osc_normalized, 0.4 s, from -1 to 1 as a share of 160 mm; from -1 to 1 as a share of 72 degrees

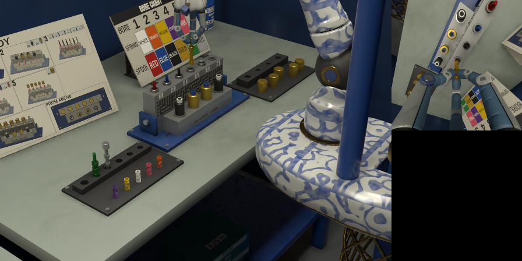R 521 -15 231, 0 0 -100, 100 1 0, 4, tips 0 -10 146, 8 5 147, -9 4 146. Base. Camera -531 1280 938, 54 -67 -52, -78 -62 -1

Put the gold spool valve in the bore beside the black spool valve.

[0.011, 0.001, -0.037, 0.011, 0.009, 0.000, 1.00, 0.000, 0.000, 0.000, 0.000, 0.000, 0.000, 0.000, 0.000, 0.000, 0.000, 0.000, 0.000]
